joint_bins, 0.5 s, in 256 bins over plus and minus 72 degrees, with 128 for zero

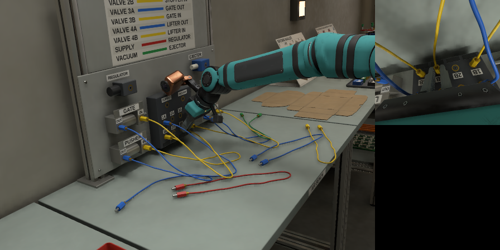R joints -18 16 89 15 38 -24, 888 314 74, 52 34 -78, -55 84 0, 14. Camera -236 702 472, 90 -31 -31, -35 -93 -7

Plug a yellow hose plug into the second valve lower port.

128 127 128 128 129 128 67
